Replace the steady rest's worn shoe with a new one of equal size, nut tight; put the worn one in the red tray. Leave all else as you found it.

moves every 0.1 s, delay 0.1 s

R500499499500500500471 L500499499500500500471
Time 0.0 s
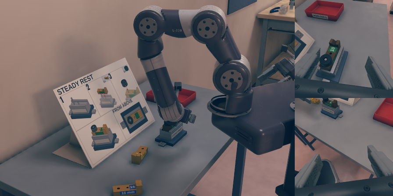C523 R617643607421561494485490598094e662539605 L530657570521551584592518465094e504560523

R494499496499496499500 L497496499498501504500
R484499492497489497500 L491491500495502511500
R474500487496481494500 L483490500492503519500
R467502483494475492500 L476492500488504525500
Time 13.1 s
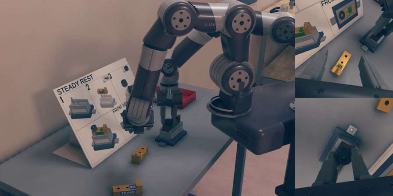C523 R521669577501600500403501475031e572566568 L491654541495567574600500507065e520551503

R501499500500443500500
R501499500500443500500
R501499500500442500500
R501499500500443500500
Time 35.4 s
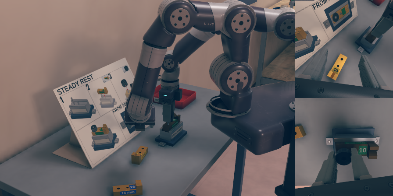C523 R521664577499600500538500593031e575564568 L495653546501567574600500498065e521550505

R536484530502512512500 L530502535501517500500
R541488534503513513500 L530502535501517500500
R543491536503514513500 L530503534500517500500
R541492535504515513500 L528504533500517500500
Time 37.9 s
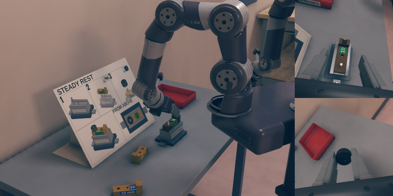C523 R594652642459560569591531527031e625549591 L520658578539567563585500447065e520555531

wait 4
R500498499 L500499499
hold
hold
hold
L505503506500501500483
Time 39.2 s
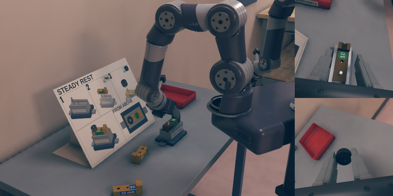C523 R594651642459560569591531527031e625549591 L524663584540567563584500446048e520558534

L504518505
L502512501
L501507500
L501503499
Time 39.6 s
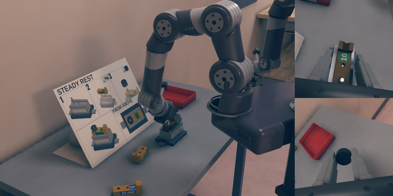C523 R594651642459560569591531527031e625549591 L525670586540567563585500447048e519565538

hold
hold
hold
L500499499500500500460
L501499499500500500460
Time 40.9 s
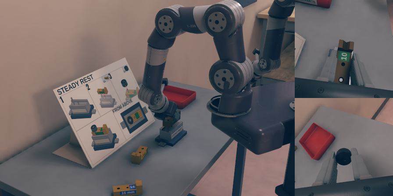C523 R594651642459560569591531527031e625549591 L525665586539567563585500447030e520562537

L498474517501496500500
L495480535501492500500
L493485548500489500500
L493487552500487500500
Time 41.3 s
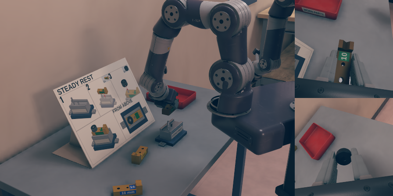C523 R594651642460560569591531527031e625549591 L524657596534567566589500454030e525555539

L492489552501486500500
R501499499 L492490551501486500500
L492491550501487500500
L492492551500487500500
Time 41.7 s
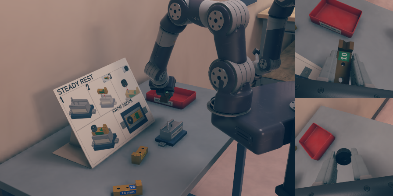C523 R594651642460560569591531527031e625549591 L520653619521567571596500472030e530555548

L492493551500487500500
L492494552501487500500
L494495544501488500500
L495496530501491500500
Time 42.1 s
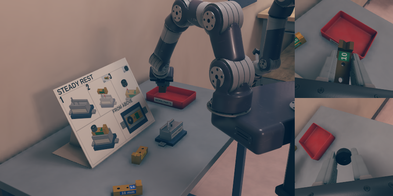C523 R594652642460560569591531527031e625549591 L517652641508567573599500489030e534558558

L497497515501495501500
L499497505
hold
hold
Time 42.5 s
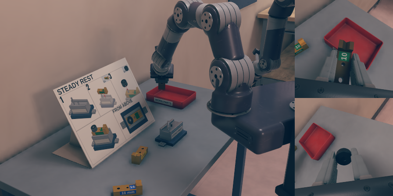C523 R594652642459560569591531527031e625549591 L516652647503567574600500496030e535561562

hold
L504498507
L509499516
L512501523
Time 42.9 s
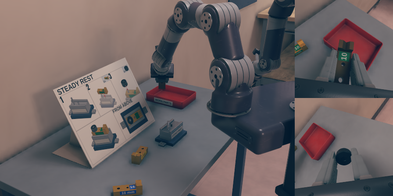C523 R594651642459560569591531527031e625549591 L517652649503567574600500496030e535561563

L514502526
L515504527
L514507526
L513510524
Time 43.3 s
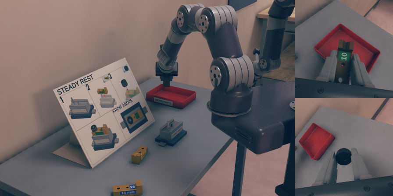C523 R594652642459560569591531527031e625549591 L522655661503567574600500496030e538566570

L513512523
L512515522
L511518521
L510520518
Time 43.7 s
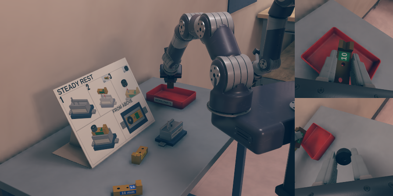C523 R594652642459560569591531527031e625549591 L527662671503567574600500496030e540575577

L508522516501500500500
L507524513
L506526510
L504523506
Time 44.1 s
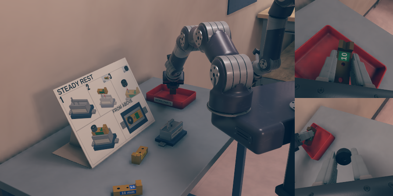C523 R594652642459560569591531527031e625549591 L531673678503567574600500495030e542587583

L502518503
L501512501
L501508499
L500504499
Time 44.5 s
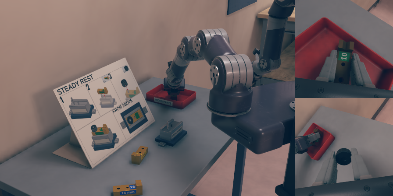C523 R594652642459560569591531527031e625549591 L531681680503567574600500495030e543597585

L500502498
hold
L500499498
hold
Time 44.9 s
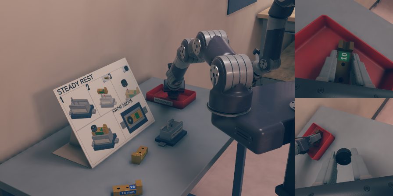C523 R594652642459560569591531527031e625549591 L531682680503567574600500496030e543599585

hold
hold
hold
L501499498500500500528
hold
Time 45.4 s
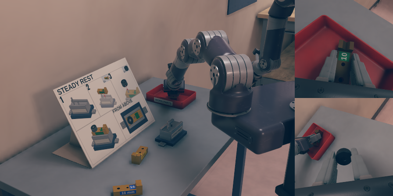C523 R594652642459560569591531527031e625549591 L531682680503567574600500495033e543599585

hold
L500500498
L500497499
L500492498
L500485498
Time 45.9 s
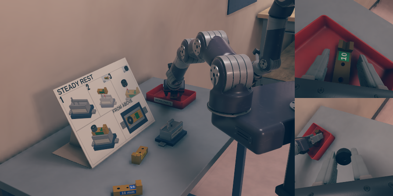C523 R594652642459560569591531527031e625549591 L531682680503567574600500495058e543599585

L500479498
L501476498
L501475498
L501480498
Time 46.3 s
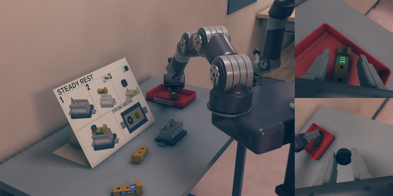C523 R594652642459560569591531527031e625549591 L531674680503567575600500496058e543592585

L500489499
hold
hold
hold
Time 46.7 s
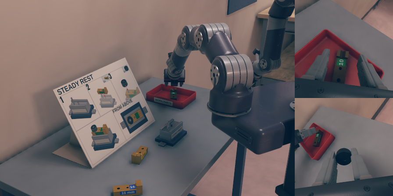C523 R594652642459560569591531527031e625549591 L531669680503567574600500496058e543587584

hold
hold
L500499498
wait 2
L500498498
hold
B501500499
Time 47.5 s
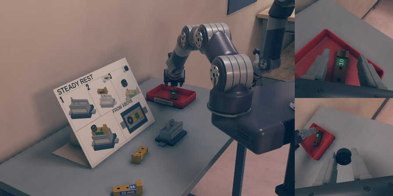C523 R594652642459560569591531527031e625549591 L531670680503567574600500495058e543587584

B507497492
B519492480
B532486465
B543480453
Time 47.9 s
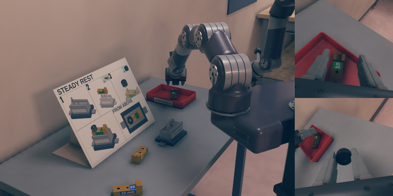C523 R597651645461560570592530525031e626549594 L535668684505566575600500493058e544587590

B550476445
B554475441
B554475441
B548477446
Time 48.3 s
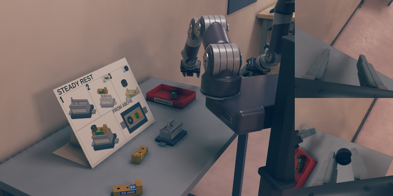C523 R616652669472560575595531510031e637549613 L561670718517567573597500478058e555587621

B540481455
B529487468
B516494483
hold
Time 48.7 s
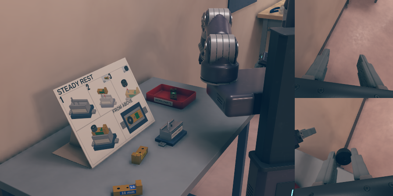C523 R636652686482560578595531498031e648549627 L587670742526567570594500465058e568586646

hold
hold
hold
hold
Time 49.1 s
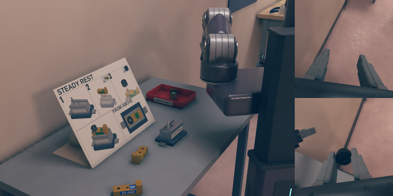C523 R636651686483560578595531497031e649549628 L588669742527566570593500464058e569586648

hold
hold
hold
hold
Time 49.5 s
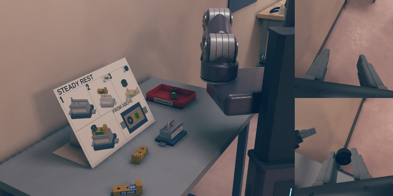C523 R637652687483560578595531497031e649549628 L588670743527567569593500464058e569586648

hold
L486498499498493500500
L471497498496484500500
L458496495494477500500
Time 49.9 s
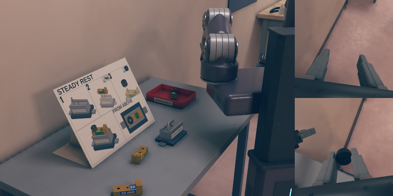C523 R636652687483560578595531497031e649549628 L586669743524568570595500468058e569586648

L449498492493472499500
L445499489494469499500
L444500486495468500500
L445500483497468500500
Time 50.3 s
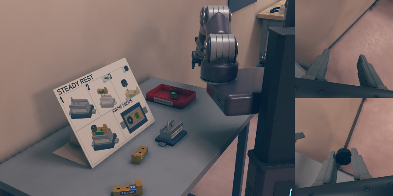C523 R636652687483560578595531497031e649549628 L567669740499573568600497505058e566582647

L446499481498467500500
L447499477498467500500
L449500474497468500500
L450500472497468500500
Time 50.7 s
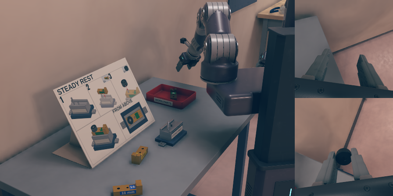C523 R636652687483560578595531497031e649549628 L544669733471576558587497549058e563582644

L451501469498467501500
L452500466498467502500
L454500464498468502500
L456500461499468502500
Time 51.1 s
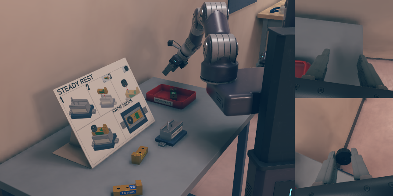C523 R636652687483560578595531497031e649549628 L524669721448577537556498583058e558583644

L457500459499467503500
L458500457498467503500
L460499456498468503500
L462500454498468504500
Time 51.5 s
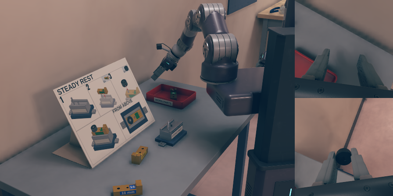C523 R636652687483560578595531497031e649549628 L506670704436576508514501599058e552585644

L464500453498468505500
L466500451498468505500
L468499450499468505500
L470500450498468505500
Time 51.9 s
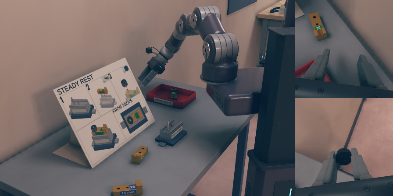C523 R636652687483560578595531497031e649549628 L490670685435573477469502595058e544589643

L472500452498470505500
L479501462498477505500
L487501475498485503500
L495500487499493502500
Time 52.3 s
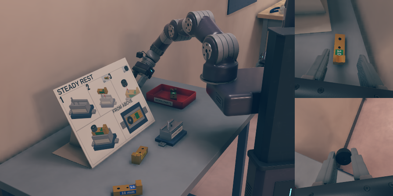C523 R636651687483560578595531497031e649549628 L479671667446568451433501575058e534594642

hold
hold
hold
hold
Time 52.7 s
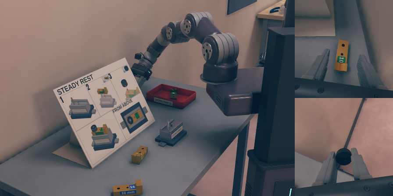C523 R636652687483560578595531497031e649549628 L478671664448567447429500570058e533596641

hold
hold
L501498500
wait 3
L495503492500499500490
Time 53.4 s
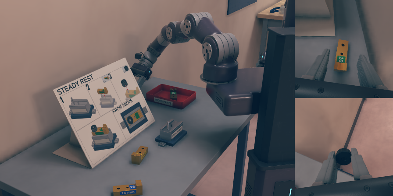C523 R636652687483560578595531497031e649549628 L478671664448567447429500570058e533596641

L489508486
L486515483
L487520484
L491521488
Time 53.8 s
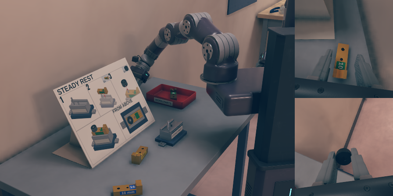C523 R636651687483560578595531497031e649549628 L474674660448567446428500570048e530597640

L495518493
L499512497501500501500
L500507499
L501502499
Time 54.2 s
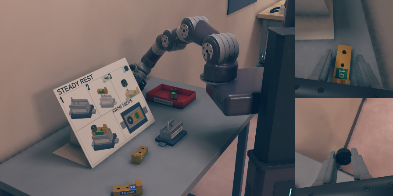C523 R636652687483560578595531497031e649549628 L471682656448567446428500569048e528603638

L501500499500500500500
hold
hold
L501499499500500500460
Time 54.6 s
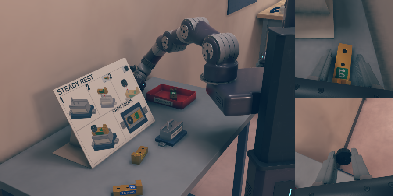C523 R636651687483560578595531497031e649549628 L471683656448567446428500569048e528604638

L501499499500500500460
L501498499500500500464
hold
hold
L500493499
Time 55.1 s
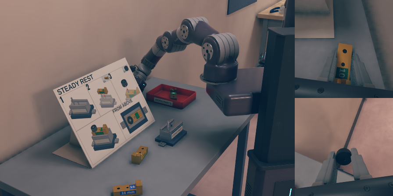C523 R636652687483560578595531497031e649549628 L471683656448567446428500569030e528604638

L502486499
L513475501501502500500
L527467503500504500500
L540466504500505500500
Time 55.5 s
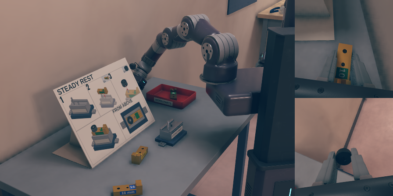C523 R636652687483560578595530497031e649549628 L473679657448567447429500570030e529598638

L547469505499506500500
L551473506499507500500
L552477506500507500500
L552479505500507500500
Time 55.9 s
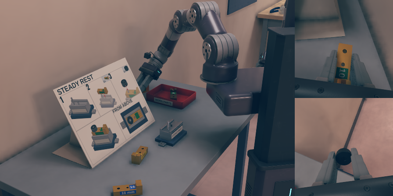C523 R636652687483560578595531497031e649549628 L490667659442567453436499577030e541582638

L553479506499507499500
L553480506499507499500
L554482506500508500500
L554482506500508500500
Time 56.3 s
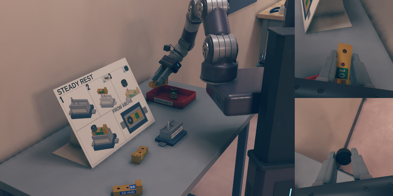C523 R636652687483560578595531497031e649549628 L512659662438567460445500584030e555571637

L554483506500508500500
L553484507500508500500
L553484507499508499500
Re500500501 L554485506499508499500e530498493
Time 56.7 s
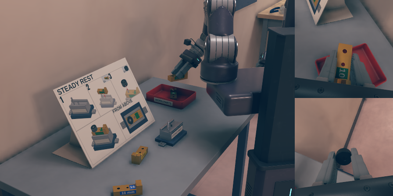C523 R636652687483560578595531497031e649549628 L534653666433567468456499590030e569566635

L552487506500507500500
L540491504500506500500
L526495503500504500500
L512498501
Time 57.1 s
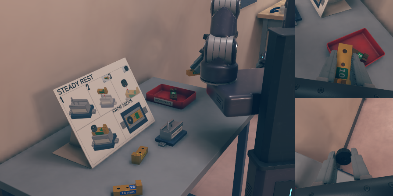C523 R637652687483560578595531497031e649549628 L555648669430567475466500594030e581565632

L504499500
hold
hold
hold
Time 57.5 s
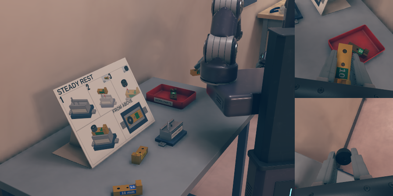C523 R636652687483560578595531497031e649549628 L558648669430567476467500594030e583565632

hold
B499500503
B497500511
B494500524
B490500537
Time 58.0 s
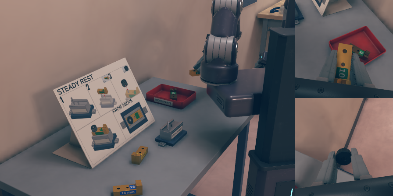C523 R634652687481560578595531499031e648549628 L556648667430567474465500594030e582565631

B486500548
B483500558
B482500567
B480499573
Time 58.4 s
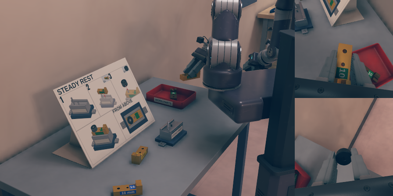C523 R617652682470560574594531513031e641549627 L543648651435567464452500587030e575565621

B479499577
B478499579
B479500579
B479500576
